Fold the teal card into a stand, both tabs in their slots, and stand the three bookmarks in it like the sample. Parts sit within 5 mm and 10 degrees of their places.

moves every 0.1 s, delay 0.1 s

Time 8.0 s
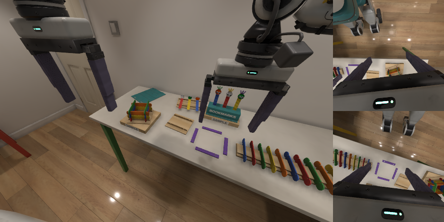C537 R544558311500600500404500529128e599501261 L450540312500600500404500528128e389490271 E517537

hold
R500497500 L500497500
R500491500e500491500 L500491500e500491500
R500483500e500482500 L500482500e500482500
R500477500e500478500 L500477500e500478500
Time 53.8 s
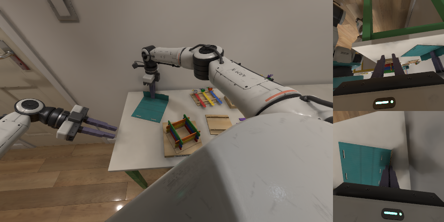C548 R477619386499600500524500597002e534538337 L444607315579562506493500600026e397563236 E465548

R474500465511486498500
R478500457510487499500 L502501500
R484501453508489499500 L515509502
R487501450507490499500 L527518503
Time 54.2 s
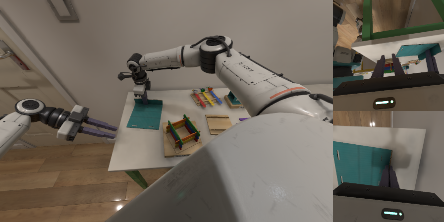C548 R468619369500599517505483598002e538532338 L447609315579562505493500600026e398564237 E465548

R490502449506491499500 L530523504
R492500452507492499500 L525524503
R495488468511495500500 L514520502
R499476483515498500500e493477496 L504513501
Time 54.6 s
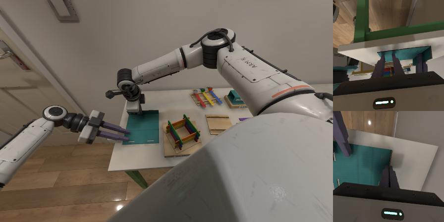C548 R464617350497595531494469595002e537528338 L457617317579561506493500600026e403569238 E465548

R500471485516499501500 L499511499
R500473483516499501500 L498511498
R501478479516499500500
R501484476516500500500
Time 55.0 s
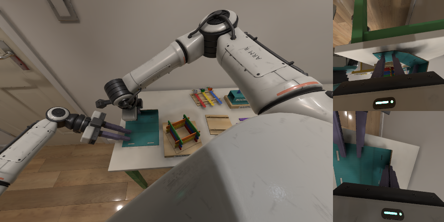C548 R465604344495583556495444582002e531519335 L458618317580560506493499600026e403570238 E465548

R501491474515500500500
R501498474513499500500
R501506474509499500500
R501510476507499500500
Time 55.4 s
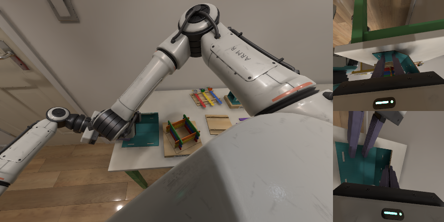C548 R465601335495566575497425566002e517518329 L458618317580560506493499600026e403570239 E465548

R501511481506499500500
R501510485505499500500
R501502491
R501492495499499499500
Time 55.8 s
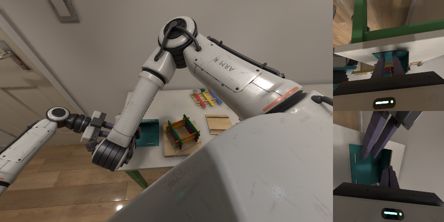C548 R466602329494559581497419559002e508522324 L458618317580560506493499600026e403570239 E465548

R501487495
R501487493e498484494
R501490490e495483492
R502491489e494485491
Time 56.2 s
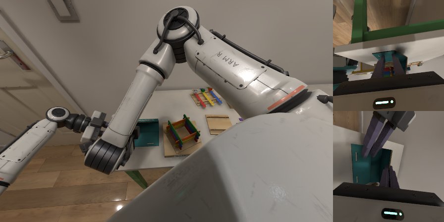C548 R466597326494560580497420560002e507516322 L458617317580560506493499600026e403570238 E465548

R502493490e494487491
R502495493500499500540e496489492
R501497497499499499540
R501497501497499499540
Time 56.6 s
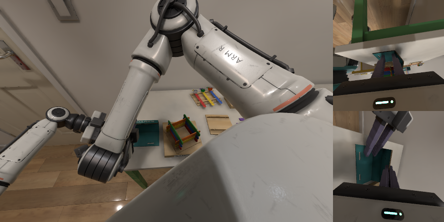C548 R466595322494560580497420560002e506512319 L458617317580560506493499600025e403570238 E465548

R500497501491499499540
R499498500485500499540
R499498499482500499540
R499498498481500498540
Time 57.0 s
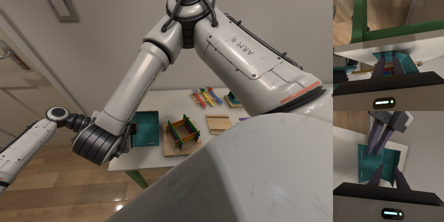C548 R466594322495574567495433574042e516509326 L458617317580560506493499600026e403570238 E465548

R494498499481500498540
R489499499481499499540
R487501499481499499540
R486501500481500499540
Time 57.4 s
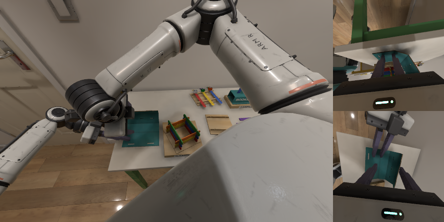C548 R463593321496591542493458590083e526511331 L458617317580560506493499600026e403570238 E465548

R486501500481500499540
R487502501481500499523
R487503502481500499500
R487504502482500499500
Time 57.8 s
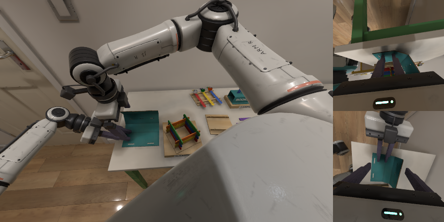C548 R457594321498599514493486599128e529517334 L458617317580560506493499600026e403570238 E465548

R487505502485500499500
R487505502488500499500
R492504501493500500500
R498503501498500500500
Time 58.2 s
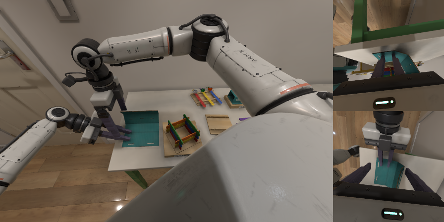C548 R452596322500600495493505600128e527523334 L458617317580560506493499600026e403570238 E465548

hold
hold
hold
hold
R499501501
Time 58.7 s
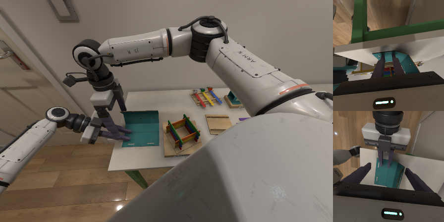C548 R452596322500600495493505600128e527523334 L458617317580560506493499600026e403570238 E465548

R499502502
hold
hold
hold
R501508502498500500500 L497506498
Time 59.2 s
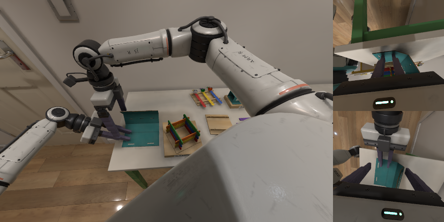C548 R452596322500600495493505600128e526523334 L458617317580560506493499600026e403570238 E465548

R502516503496501499500 L495502498
R502519504496501499500 L491501497
R500520502496500500500 L488501496500501501500
R500529495494500500500 L491505497
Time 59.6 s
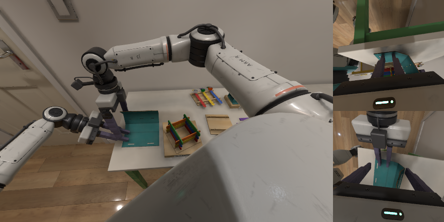C548 R453604323501599489494511599128e527528335 L455617316579561505494500600026e402569237 E465548

R501535487493500500500 L496510500
R501519484490500500500
R500497486486500499500 L498511498
R500485489484500499500
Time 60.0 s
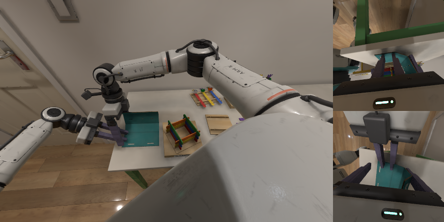C548 R453611317501596473494527596128e526536335 L454617316580560505494499600026e402569238 E465548

R500483490484500499493
R500485490484499499500
R500488490484499499487
R500490489483500499500
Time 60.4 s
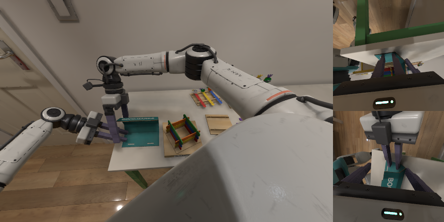C548 R453604314502588452495548588126e525539335 L454617316580560505494499600026e402569238 E465548

R501492489483500499470
R500497495483499499500
R499499501484499499491
R499502502489499499500
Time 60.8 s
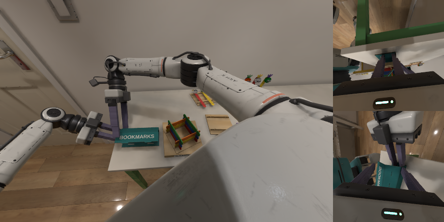C548 R453602314503574433496567574090e521544332 L454617316580560505494499600025e402569238 E465548

R500503500495499499492
R500504498500499500500
R500505497504499500492
R500506497509499500500
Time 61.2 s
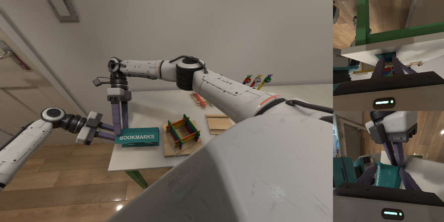C548 R453604315503574433496567574076e520545332 L454617316580560505495499600025e402569238 E465548

R500505496512499501500
R499506497513500501500e512487506
R499506497513500500500e508486504
R500506497514500500500e508485504
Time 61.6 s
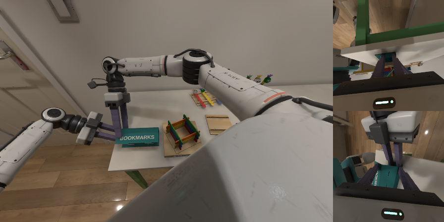C548 R453606314502588453495547588076e525539334 L454617316580560505494499600025e402569238 E465548

R500506497515500501500e506486503 Le498499500
R500506498515499501500
R500506499516499501500
R500507499517500501500
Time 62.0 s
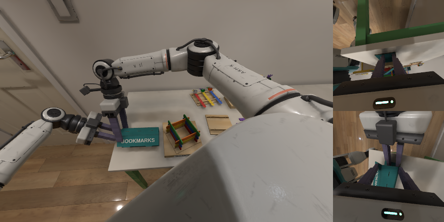C548 R453608314501596474494526596076e527533335 L454618316580560505494499600026e402569238 E465548

R499507500516500501497
R499509501511500500500
R500511502506500500490
R500512503502500500481
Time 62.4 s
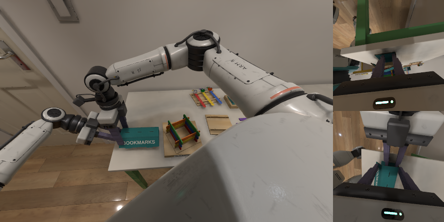C548 R453611314500600492494508599075e525530335 L454618316580560505494499600026e402569238 E465548

R500512503
R500514498
R501516496
R501516495497499499492
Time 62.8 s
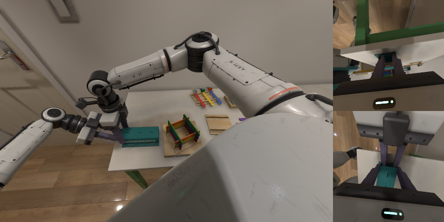C548 R453615316499600494495506600063e525531335 L454618316580560505494499600026e402569238 E465548

R501515494498499499500
R501515496502498499500
R501513497506498499500
R501511499510499500500
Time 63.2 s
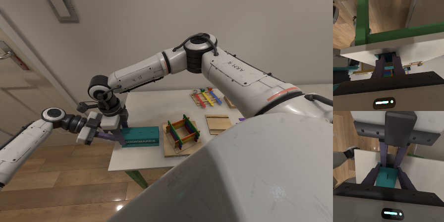C548 R453617316499600500495500600063e523531334 L454618316580560505494499600026e402569238 E465548

R501510500511499500525
R501509500507499500500
hold
hold
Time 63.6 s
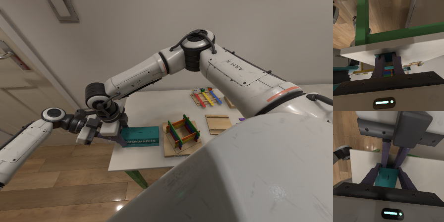C548 R453618316499600509495491599080e522529333 L454618316580560505494499600026e402569238 E465548

hold
hold
hold
R499500501495500499500
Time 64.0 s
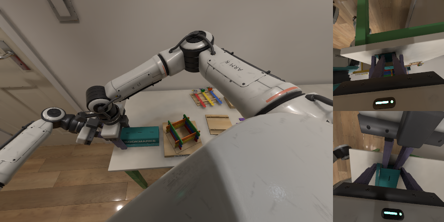C548 R453619315499599510494490599088e521530333 L454618316580560505494499600026e402569238 E465548

R499500501490500499500
R500500502492500500500
hold
hold
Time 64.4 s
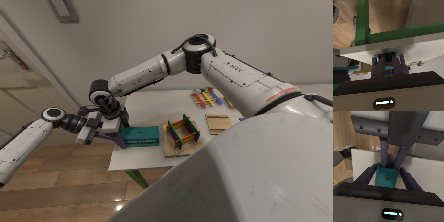C548 R453619316499600500494500600088e524532334 L454618316580560505494499600026e402569238 E465548

R499501500
R499501500500500500470
hold
R500501501
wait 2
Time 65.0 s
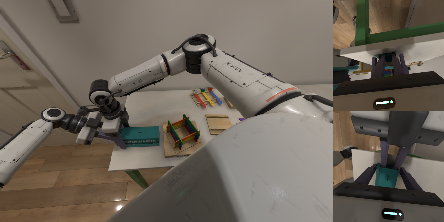C548 R453619316499600500494500600067e524532334 L454618316580560505494499600026e402569238 E465548

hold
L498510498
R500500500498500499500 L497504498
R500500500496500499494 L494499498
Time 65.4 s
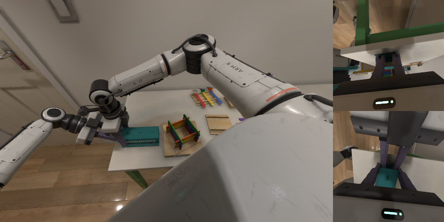C548 R453619315500600499494501600063e524532334 L454617316580560505494500600026e401568238 E465548

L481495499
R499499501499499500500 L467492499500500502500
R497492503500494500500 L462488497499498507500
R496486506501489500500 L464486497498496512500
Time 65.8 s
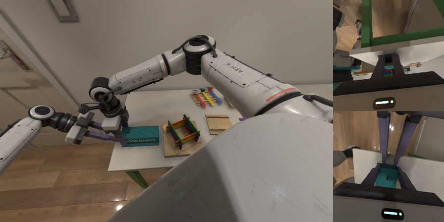C548 R453617316500600496490504599062e524532334 L442614315576565506493500600026e398564236 E465548

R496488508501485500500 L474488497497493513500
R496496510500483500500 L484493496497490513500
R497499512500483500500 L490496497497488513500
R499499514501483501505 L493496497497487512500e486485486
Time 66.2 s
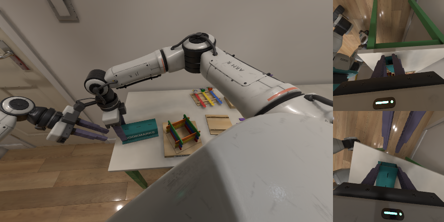C548 R451614320501600497466503594063e523531333 L433610313560579512478502598026e391558230 E465548

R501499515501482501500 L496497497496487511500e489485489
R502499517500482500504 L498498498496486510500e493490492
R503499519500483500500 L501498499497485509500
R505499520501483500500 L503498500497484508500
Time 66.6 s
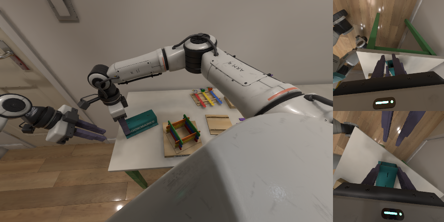C548 R452613328501600497442503581062e525532334 L432609312543588519457501590026e387553226 E465548

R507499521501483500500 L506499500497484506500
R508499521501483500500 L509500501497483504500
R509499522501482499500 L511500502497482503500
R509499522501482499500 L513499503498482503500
